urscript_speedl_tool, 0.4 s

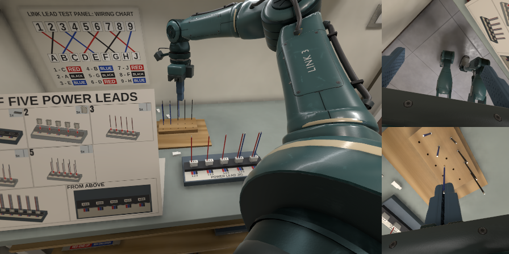R -38 254 556, -2 100 -2, 25 2 97, 1. L -463 136 71, 0 100 0, 73 0 68, 110. Base. Head -43 35. Camera 405, 0 58 82, 100 0 0

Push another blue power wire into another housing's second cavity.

speedl(in_tool([-0.180, -0.147, -0.024, -0.03, 0.01, 0.00]), a=5) # right
rq_move(254) # right
speedl(in_tool([0.000, 0.000, 0.000, 0.00, 0.00, 0.00]), a=5) # left
rq_move(0) # left
set_base([0.000, 0.000, 0.000])
set_head([0.00, 0.00])
